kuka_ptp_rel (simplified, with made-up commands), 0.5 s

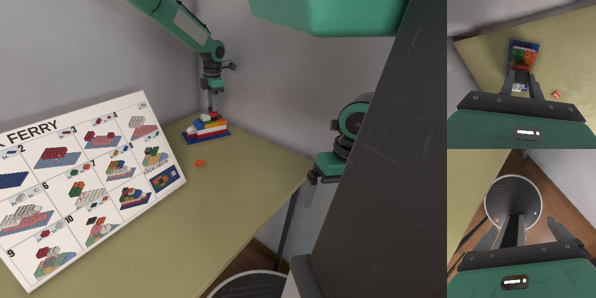R joints -37 16 -40 126 -12 -88 41, 124 -102 108, 0 0 -100, 0 -100 0, 110. L joints 74 17 -118 65 88 -54 -19, 639 126 122, 0 0 -100, -95 -31 0, 31. Torso joints 857. Base. Camera -204 190 491, 82 -11 -56, -12 -99 1

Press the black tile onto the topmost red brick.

L: PTP_REL {A1 -0.54, A2 -0.26, A3 0.09, A4 -0.78, A5 -0.06, A6 0.22, A7 -0.38}
L: GRIP(15.5)
